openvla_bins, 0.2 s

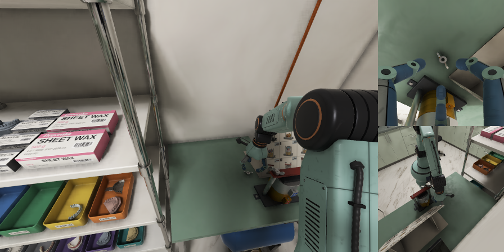R 311 200 715, 0 81 59, 95 -19 26, 57, tips 0 -37 146, 31 18 147, -32 18 147. Base. Camera 663, 0 -80 -60

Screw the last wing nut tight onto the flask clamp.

131 137 135 128 122 124 102 128 128 128 128 128 128 128 128 128 128 128 128
